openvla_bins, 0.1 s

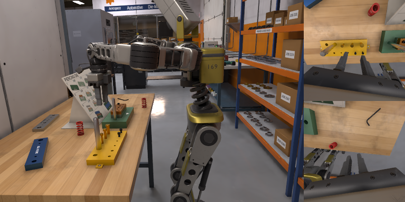R -79 -206 1590, 4 97 25, -27 -23 93, 18. L -207 0 972, 5 97 25, 33 -25 91, 38. Base. Camera 1283, -4 -97 -25

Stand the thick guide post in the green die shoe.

128 128 128 128 128 128 43 127 133 111 128 128 128 90 128 128 128
